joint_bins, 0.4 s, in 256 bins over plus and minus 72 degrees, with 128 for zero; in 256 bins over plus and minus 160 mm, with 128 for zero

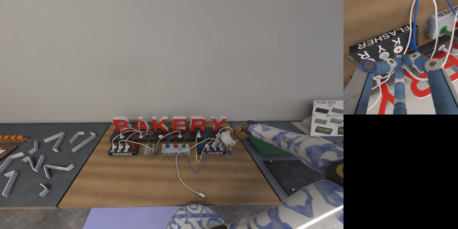R joints 83 44 70 107 159 -43 123, 518 -151 132, 36 33 -87, 59 64 49, 3, tips 0 -6 142, 11 4 145, -11 3 145. Torso joints 524. Base. Camera 28 149 717, 82 -2 -58, -2 -100 0

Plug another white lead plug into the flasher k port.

120 150 130 125 101 140 151 0 128 128 128 128 129 127 129 129 128 128 128 128 128
